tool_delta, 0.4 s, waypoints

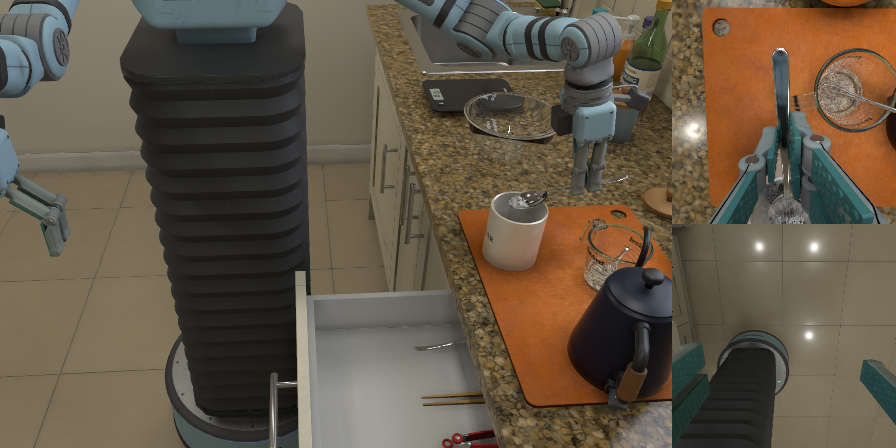R -392 471 558, 0 100 0, -100 0 -7, 120. L 392 534 802, 21 98 1, 7 -1 -100, 9. Camera 829, 0 61 79, 100 -1 0

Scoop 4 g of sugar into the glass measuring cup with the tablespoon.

R500500500 L515499505502490480491
